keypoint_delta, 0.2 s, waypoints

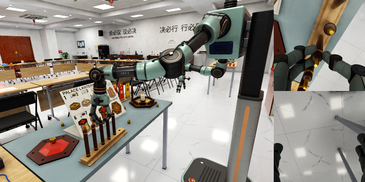R 432 421 1466, 0 100 0, -64 0 -77, 126, tips 0 -75 146, 12 74 147, -12 74 147. L -187 345 679, -7 100 1, 98 7 -16, 8, tips 0 12 143, 12 -12 145, -12 -12 145. Base. Camera 1249, -1 28 96, 100 3 0

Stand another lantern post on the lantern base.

R500500500500500500500500500 L500498500492500502507501499t500497500i500502500m500503500 B500500500
